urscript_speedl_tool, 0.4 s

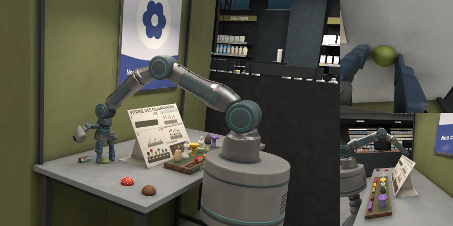R -305 556 1684, -7 100 -7, -69 -10 -72, 65. Base. Camera 569, 1 17 98, 100 -7 0

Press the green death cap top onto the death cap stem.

speedl(in_tool([0.000, 0.000, 0.006, 0.00, 0.00, 0.00]), a=5)
rq_move(133)
set_base([0.000, 0.000, 0.000])
